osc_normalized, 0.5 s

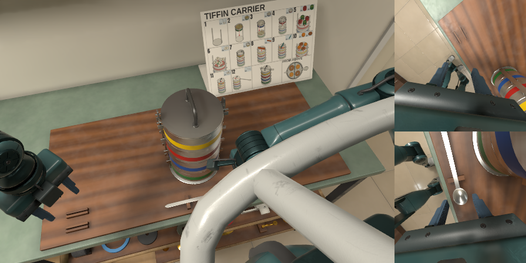R 351 -103 55, 0 0 -100, 99 -11 0, 56. L 389 308 238, 0 0 -100, 61 -79 0, 55. Base. Camera 129 99 748, 52 -18 -83, -35 -94 -2

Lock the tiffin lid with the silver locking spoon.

[0.005, 0.003, -0.115, -0.013, -0.005, -0.013, 0.13, 0.000, 0.000, 0.000, 0.000, 0.000, 0.000, 0.00, 0.000, 0.000, 0.000]
